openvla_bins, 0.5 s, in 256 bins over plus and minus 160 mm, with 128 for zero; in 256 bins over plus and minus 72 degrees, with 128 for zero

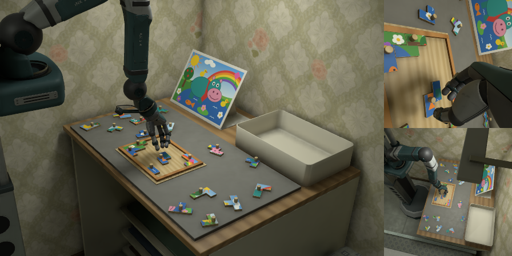R -110 61 1583, 18 98 9, 44 -16 89, 27, tips 15 26 125, 21 68 125, 4 68 125. Camera 850, 2 -89 -45

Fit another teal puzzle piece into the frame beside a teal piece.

130 136 130 165 182 160 71 128 128 128 128 128 128 128 128 128
